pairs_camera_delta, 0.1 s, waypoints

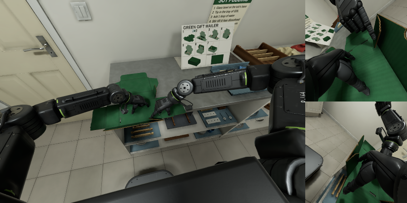R 42 74 570, -6 65 75, -98 11 -17, 57, tips 13 -8 104, 12 87 104, 5 37 63, -8 34 55, -18 33 50. L -69 45 631, 1 61 79, -89 37 -27, 62, tips 13 12 103, 13 -88 104, 5 -37 62, -8 -34 56, -18 -33 50. Base. Head -12 52. Camera 535, 0 -62 -79

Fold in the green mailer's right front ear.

R: position x=+6 y=-29 z=-15 rotation rx=+0.5 ry=-4.2 rz=+3.2 grip=-11 thumb thumb_x=+0 thumb_y=+9 thumb_z=+0 index index_x=+1 index_y=-9 index_z=+1 middle middle_x=+0 middle_y=+0 middle_z=+0 ring ring_x=+0 ring_y=+0 ring_z=+0 little little_x=+1 little_y=+0 little_z=+0 | L: position x=-1 y=+9 z=+10 rotation rx=-0.1 ry=+0.3 rz=+0.7 grip=-15 thumb thumb_x=-8 thumb_y=-18 thumb_z=+3 index index_x=+3 index_y=+13 index_z=+3 middle middle_x=+1 middle_y=+0 middle_z=+1 ring ring_x=+0 ring_y=+0 ring_z=+1 little little_x=+0 little_y=+0 little_z=+0 | base forward=+0 left=-1 turn_left=+0.1
